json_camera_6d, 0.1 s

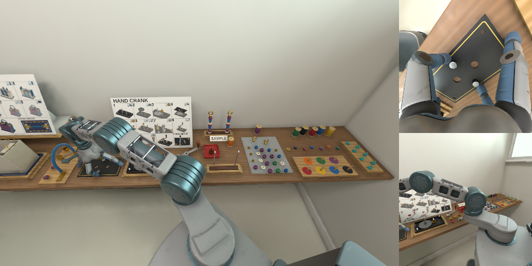R -527 171 852, 0 71 71, -3 -71 71, 90, tips 0 -55 157, 109 0 150, 0 54 157, -110 0 148. Base. Head -43 45. Camera 742, 0 -71 -71
{"arm": {"position": [-0.527, 0.171, 0.852], "rotation": [-1.000, 0.022, -0.021, -0.030, -0.706, 0.707], "gripper": 0.090, "thumb": [0.000, -0.055, 0.157], "index": [0.109, 0.000, 0.150], "middle": [0.000, 0.054, 0.157], "ring": [-0.110, 0.000, 0.148]}, "base": [0.000, 0.000, 0.000], "head": [-0.753, 0.785]}

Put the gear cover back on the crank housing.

{"arm": {"position": [-0.525, 0.159, 0.840], "rotation": [-1.000, 0.022, -0.021, -0.030, -0.706, 0.707], "gripper": 0.075, "thumb": [0.000, -0.038, 0.154], "index": [0.105, 0.000, 0.152], "middle": [0.000, 0.030, 0.152], "ring": [-0.106, 0.000, 0.151]}, "base": [0.000, 0.000, 0.000], "head": [-0.753, 0.785]}
